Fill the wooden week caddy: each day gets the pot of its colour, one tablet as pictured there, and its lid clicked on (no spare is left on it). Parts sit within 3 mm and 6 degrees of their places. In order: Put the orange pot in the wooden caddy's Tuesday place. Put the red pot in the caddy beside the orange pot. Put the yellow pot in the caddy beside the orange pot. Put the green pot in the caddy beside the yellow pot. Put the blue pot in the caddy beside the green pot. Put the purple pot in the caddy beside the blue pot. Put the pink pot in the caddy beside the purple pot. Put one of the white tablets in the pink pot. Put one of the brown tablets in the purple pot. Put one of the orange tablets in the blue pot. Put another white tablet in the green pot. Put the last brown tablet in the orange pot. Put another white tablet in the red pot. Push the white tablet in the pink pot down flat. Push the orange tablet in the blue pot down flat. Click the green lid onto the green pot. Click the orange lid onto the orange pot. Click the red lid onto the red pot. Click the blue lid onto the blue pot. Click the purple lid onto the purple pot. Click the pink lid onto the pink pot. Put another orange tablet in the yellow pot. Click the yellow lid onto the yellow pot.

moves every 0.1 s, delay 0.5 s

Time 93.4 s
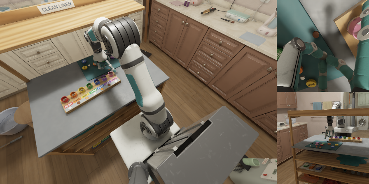C558 R430652398502600502424502435012t500487633i601467639m509512633r491512633l401468640e488548325

R483503452499498501500
R489506458499498501500
R494508466
R498505481
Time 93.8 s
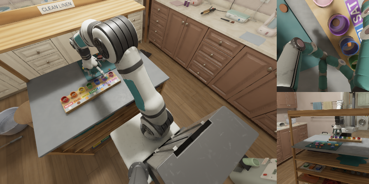C558 R418650378501600502427502431012t500487633i599468640m509512633r491512633l402468640e486544315

hold
hold
hold
hold
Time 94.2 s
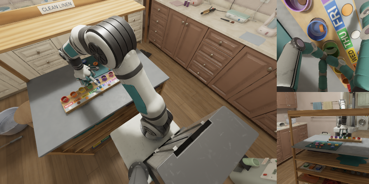C558 R412653360500600501429501430012t500487633i598468640m509512633r491512633l402468641e486542308

hold
R502503500t500502499m499498499r501498499
R502506500t500499500m500499500r500499500
R502505500m500501500r500501500
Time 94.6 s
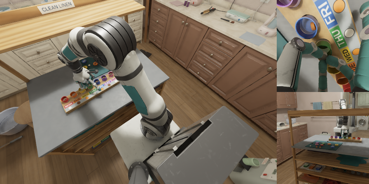C558 R412654358500600501429501430012t500487633i598468640m509512633r491512633l402468641e486542308

R502502500t500499500m501501500r499501500
Rt500497500i503499498m501502500r499502500l497499498
Rt500496500i504499497m502503500r498503500l496499497
R501497499t500493500i507498496m504506500r495507500l493498495
R502494501t500489500i508498495m506508500r493510500l491497493
R507491511500501500500t500492499i508497494r495507500l491497493
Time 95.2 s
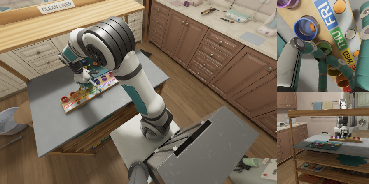C558 R412656358500600501429501430013t500486633i598468640m509512633r491512633l402468641e485542308

R514491523500502500500t500496499i506498495m502503500r498502500l493498494
R521495534499504500500t500500499i505498496l495498496
R525499541499505500500t500501500i503499497r501499500
R527504546500506500500
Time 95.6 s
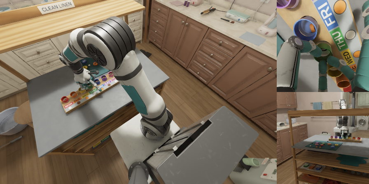C558 R412655358500600501429501430023t500481633i604466636m511516633r488516633l397467637e485542308

R528506548500506500500i502499498
R528510548500507500500i502499498
R527512547501507500500i504499496
R525514545501506500500i501500498
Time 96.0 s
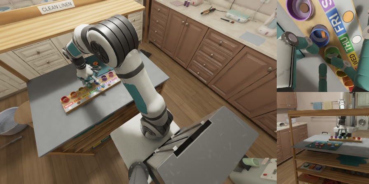C558 R418653369500600500426500433034t500475632i612464630m514520633r485520633l388464630e488542313

R523515542501506500500i501500499
R519515535501505500500l500500499
R514513527501504500500
R507507515l499500499
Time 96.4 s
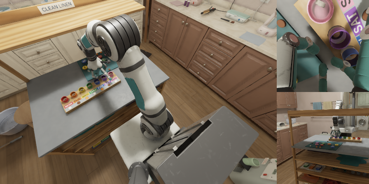C558 R429656389500600499420499440033t500475632i612464630m514520633r486520633l388463630e489547323

R503501505
hold
hold
R500504499t500501500m499498500r501498500
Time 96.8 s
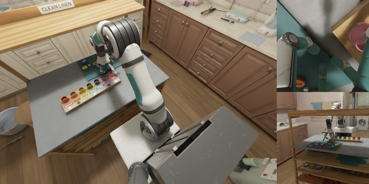C558 R438663406500600499416500446033t500475632i613463629m514520633r486520633l388463630e489553332

R500509499t500505500m497496500r503496500
R501509499500501501500m497496500r503496500
R501506499t500504500m497496500r503496500
R502503499t500504500m497496500r503496500
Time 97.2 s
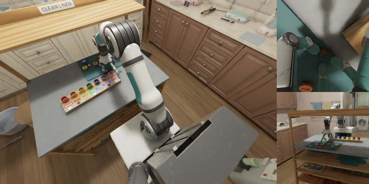C558 R439664409500600500415500447033t500475632i613463629m514520633r486520633l387463629e489554333

Rt500504500m497496500r503496500
R501499500t500504500m497495500r503496500
Rt500505500m497495500r503496500
R501496500t500505500m497495499r503496499
